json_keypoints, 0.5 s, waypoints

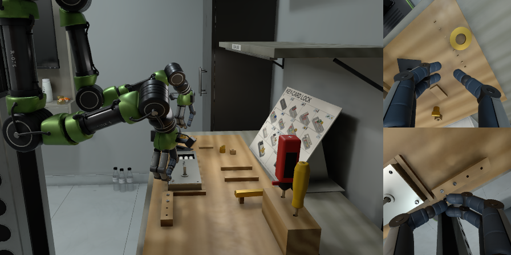R 413 -235 89, -4 -9 -100, -43 -90 9, 0, tips 0 -8 130, 12 8 131, -12 4 129. L 489 317 96, 0 1 -100, 66 75 1, 21, tips 0 20 145, 12 -19 146, -12 -19 146. Base. Camera 439 -1056 465, 5 96 -27, 100 -5 0
{"right": {"points": [417.4, -224.2, 208.5, 417.1, -225.6, 88.1, 408.6, -243.6, 90.0], "thumb": [0.0, -8.1, 130.2], "index": [11.5, 8.1, 131.4], "middle": [-11.5, 4.2, 129.4]}, "left": {"points": [488.8, 316.2, 215.7, 502.4, 332.6, 95.9, 475.2, 301.4, 95.6], "thumb": [0.0, 19.9, 145.5], "index": [11.5, -18.7, 146.3], "middle": [-11.5, -18.6, 146.3]}, "base": [0.0, 0.0, 0.000]}

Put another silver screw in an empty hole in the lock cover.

{"right": {"points": [422.4, -11.8, 212.1, 425.5, -4.4, 92.0, 416.9, -22.5, 92.3], "thumb": [0.0, -4.6, 128.4], "index": [11.5, 3.6, 129.1], "middle": [-11.5, 3.7, 129.8]}, "left": {"points": [488.7, 316.6, 215.7, 502.3, 332.9, 95.8, 475.2, 301.7, 95.6], "thumb": [0.0, 20.2, 145.6], "index": [11.5, -18.6, 146.7], "middle": [-11.5, -18.5, 146.7]}, "base": [0.0, 0.1, 0.001]}
